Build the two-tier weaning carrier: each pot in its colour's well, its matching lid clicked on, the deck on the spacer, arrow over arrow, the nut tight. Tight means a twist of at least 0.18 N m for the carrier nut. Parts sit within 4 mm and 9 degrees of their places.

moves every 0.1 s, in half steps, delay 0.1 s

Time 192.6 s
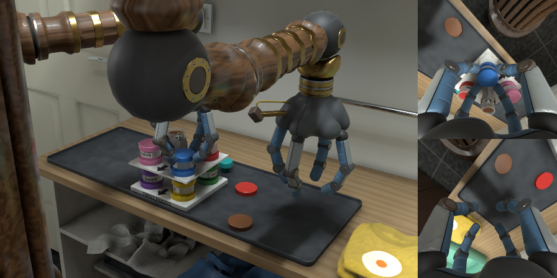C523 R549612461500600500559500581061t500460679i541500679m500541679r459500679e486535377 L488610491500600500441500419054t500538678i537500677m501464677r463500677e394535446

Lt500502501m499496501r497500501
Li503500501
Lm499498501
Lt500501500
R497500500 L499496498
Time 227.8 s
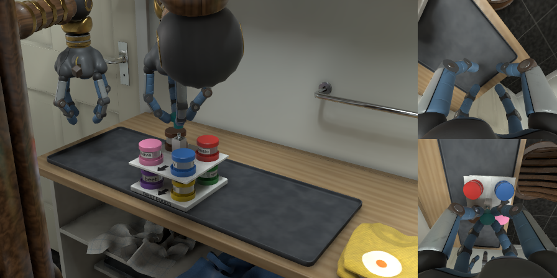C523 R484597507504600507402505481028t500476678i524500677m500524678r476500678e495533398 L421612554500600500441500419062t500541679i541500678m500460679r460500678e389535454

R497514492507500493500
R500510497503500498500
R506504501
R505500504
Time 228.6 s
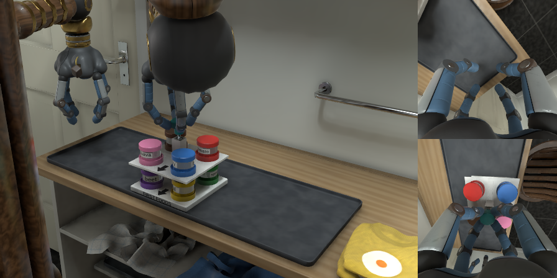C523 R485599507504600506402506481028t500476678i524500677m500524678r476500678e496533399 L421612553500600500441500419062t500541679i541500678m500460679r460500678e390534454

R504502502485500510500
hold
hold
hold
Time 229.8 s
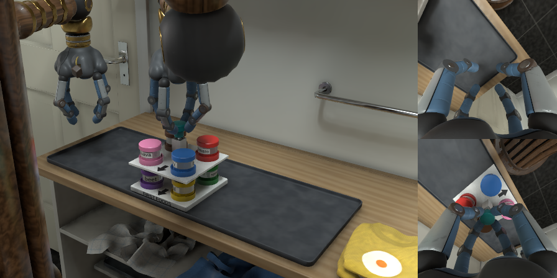C523 R485601507500600500421500561028t500476678i524500678m501524678r476500677e497532404 L421612554500600500441500419062t500541679i541500678m500460679r460500678e390534454

R500498500501594502500
R499498498500594500500
R499498498500594500500
R500498500502592499500i477502487m497475486r524499486
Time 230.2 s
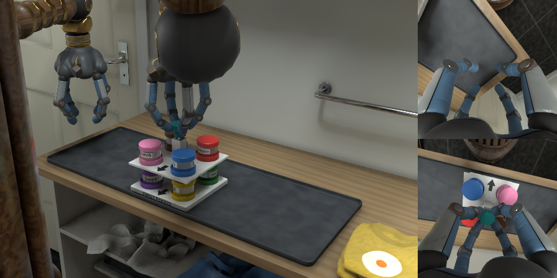C523 R485601507500600500482500598028t500476678i524499678m500524678r476500677e496532404 L421612554500600500441500419062t500541679i541500678m500460679r460500678e390534454

R500498500502592499500
R500498500500594500500
R500498500501594502500
R500498500503594500500
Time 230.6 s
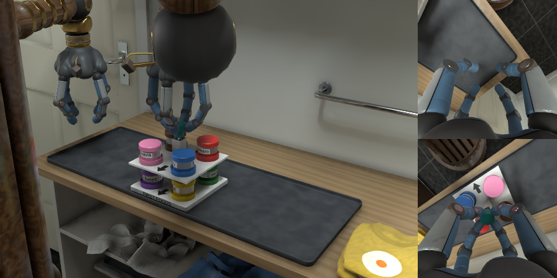C523 R485601507500600500551500586028t500476678i524500677m500524678r476500677e495533404 L421612554500600500441500419062t500541679i541500678m500460679r460500678e390534454

R500498500502594499500
R500498500500592500500
R500498500500592500500
R500498500502594499500
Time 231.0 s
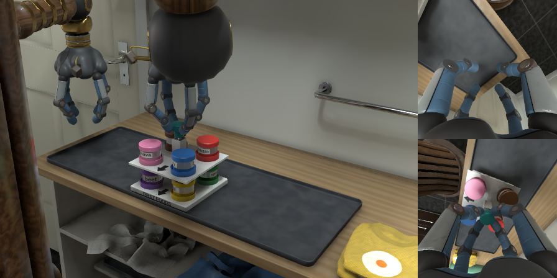C523 R485601507500600499598500521028t500476678i524500677m500524678r476500677e494533404 L421612554500600500442500419062t500541679i541500678m500460679r460500678e390534454

R499498498502594499500e504500502
R500498497503594500500
R502498499501592502500
R500498500500592500500
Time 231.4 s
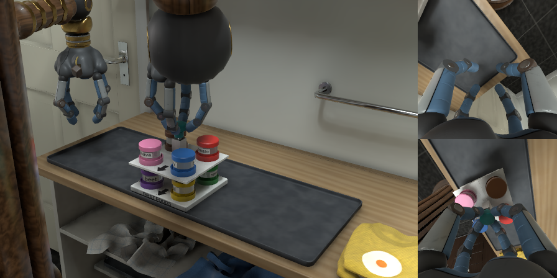C523 R485601507500600500591500459028t500476677i524500677m500524678r476500677e494533403 L421612554500600500442500419062t500541679i541500678m500460679r460500678e390535454

R499498498500594500500
R499498498502594499500
R499498498502590499500
R500498497500560500500
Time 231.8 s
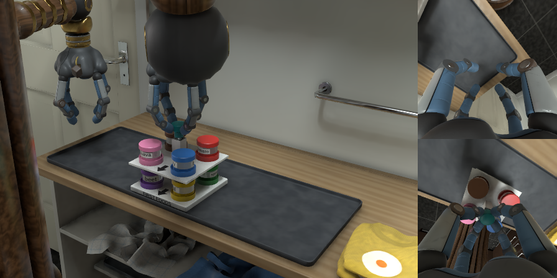C523 R485601507500600500537499407028t500476677i524500677m500524678r476500677e493533403 L421612554500600500441500419062t500541679i541500678m500460679r460500678e390535454

R499498498500522500500
Ri478501488m498474485r525500485
hold
Rt500515492i481501490m498478488r522500488
Rt500506497i492501496m499490496r509500496
R500498497501500502500t500499500i501500500m500501500r499500500
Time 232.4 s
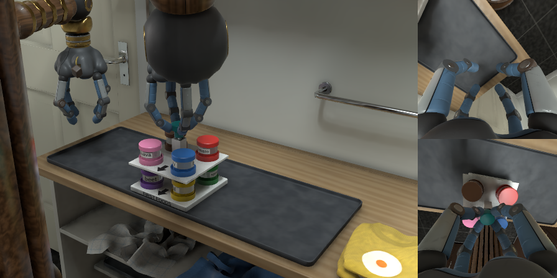C523 R485601507500600499532499405029t500476678i524500678m500525679r476500678e493533404 L421612554500600500441500419062t500541679i541500678m500460679r460500678e390535454

Rt500499500
R500500497500496500500t500498500i501500500m500501500r499500500
R500500497500466500500t500498499i502500499m500501499r498500499
R500500497502430499500t500496500i504500500m500504500r496500500
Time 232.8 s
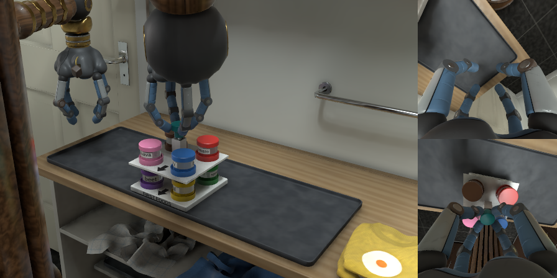C523 R485601507500600499542499409034t500474678i527501678m500527679r473500678e493533404 L421612554500600500442500419062t500541679i541500678m500460679r460500678e390535454

R500500497502412499500t500492500i509499500m500510499r491500500
R499498496500408500500t500493501m500509500r492500501
R500498497500408500500t500495501i506500501m500506500
R500498497500408500500m500502501
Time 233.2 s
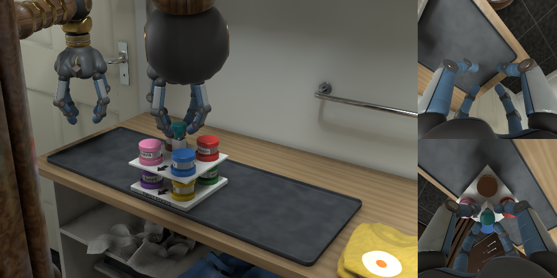C523 R485601507501600500591500458050t500466678i535500678m500536678r465500678e493533403 L421612554500600500442500419062t500541679i541500678m500460679r460500678e390535454

R500498497500408500500
R502498496500408500500t500499500
R500500497500408500500
R500500497500408500500
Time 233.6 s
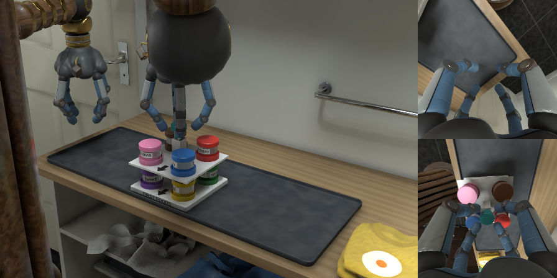C523 R485601507500600500596499528052t500465679i536500679m500536679r465500678e494533403 L421612554500600500441500419062t500541679i541500678m500460679r460500678e390535454

R500498497500410500500
R500498497498410501500
R500500497500408500500e515498507
R500498497500408500500
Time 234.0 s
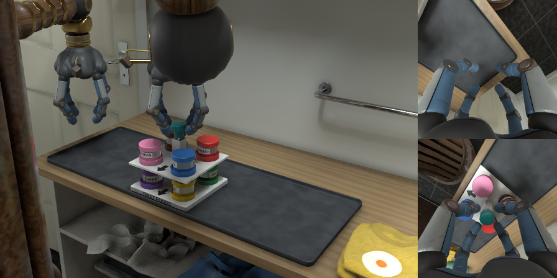C523 R485601507500600500554500584052t500464678i536500679m500536679r465500678e495533403 L421612554500600500441500419062t500541679i541500678m500460679r460500678e390535454

R502498496500408500500
R500498497500408500500
R500498497500410500500
R500498497500410500500
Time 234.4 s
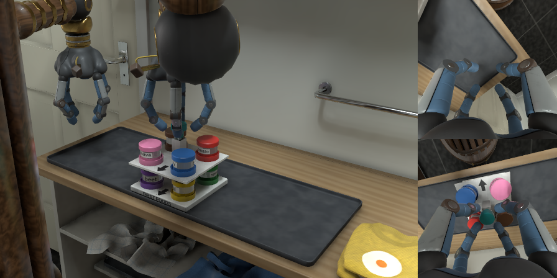C523 R485601507500600500486500599052t500464678i536500679m500536679r465500678e496533403 L421612554500600500441500419062t500541679i541500678m500460679r460500678e390535454

R500500497500408500500
R500500497500408500500
R500498497500408500500
R500498497500408500500
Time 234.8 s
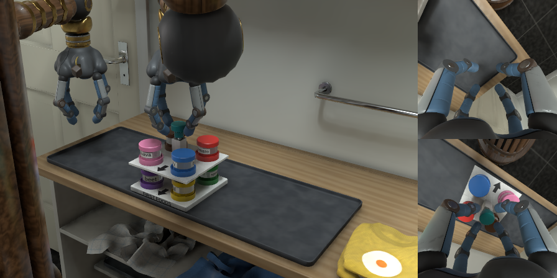C523 R485601508500600500424500565052t500464678i536500679m500536679r465500678e497532404 L421612554500600500441500419062t500541679i541500678m500460679r460500678e390535454

R499498496500408500500
R502498496500406500500
R500498497500404500500
R500500497500404500500
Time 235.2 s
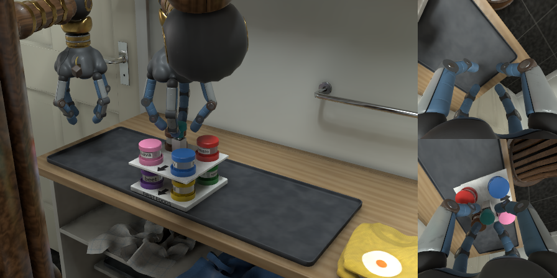C523 R485601507500600499400500497052t500464678i536500679m500536679r465500678e499532404 L421612554500600500441500419062t500541679i541500678m500460679r460500678e390535454

R500498497502404499500
R500498497502404499500e519496506
R500498497500404500500
R503498498500404500500
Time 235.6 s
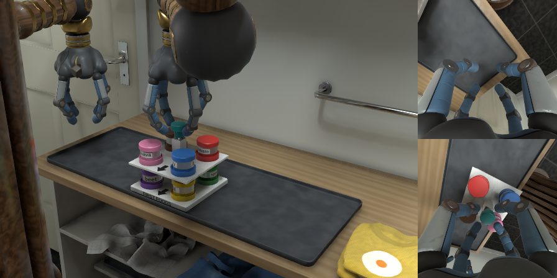C523 R485601508501600500429500430052t500464678i536500679m500536679r465500678e502532405 L421612554500600500441500419062t500541679i541500678m500460679r460500678e390534454

R499500496501404502500t500504500i495500500m500495500r504500500
R500498497500404500500t500510500i490500500m500489500r509500500
R500498497500420500500t500511500i488500500m500487500r511500500
R500498497500458500500t500501500i497500499m500496499r502500500
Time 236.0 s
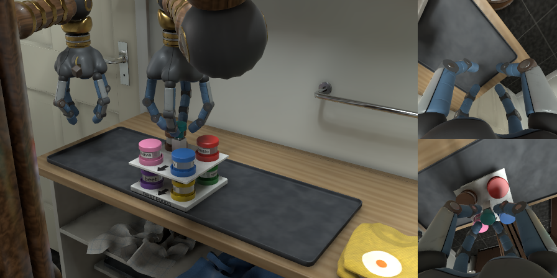C523 R485601507500600500491500400035t500473679i528500679m500528680r472500679e505531405 L421612554500600500442500419062t500541679i541500678m500460679r460500678e390535454

R500498497500488500500t500507497i488500495m500488494r511500495
Rt500513493i480500489m500480488r519500489
Rt500519490i473500485m500472484r527500485
R500498497501502502500t500515492i476500486m501474486r524500487
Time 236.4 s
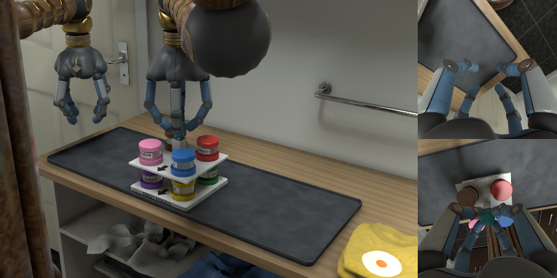C523 R485601507501600500497500400029t500476677i524500677m499525678r476500677e506531405 L421612554500600500441500419062t500541679i541500678m500460679r460500678e390535454

Rt500510495i482500491m501481490r517500492
hold
hold
R499498498500542500500
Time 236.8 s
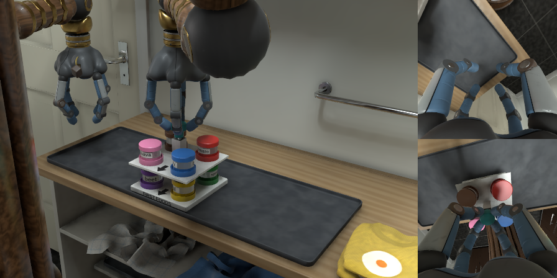C523 R485601507500600500496500400029t500476677i524500678m500524678r476500677e505531405 L421612554500600500441500419062t500541679i541500678m500460679r460500678e390535454

R499498498500584500500
R500498497500596500500t500512493i479501488m500479488r519500489
R500498497500598500500t500515491i475501485m499475485r523500486
R500498497500598500500t500516491i474501484m499474484r525500485
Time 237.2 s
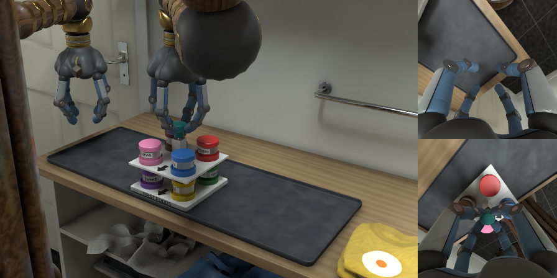C523 R485601507500600500433500426028t500476677i524500677m500524678r476500677e502532404 L421612554500600500441500419062t500541679i541500678m500460679r460500678e390535454

R500498497500596500500
R499498498500596500500
R499498498500596500500
R499498498500596500500
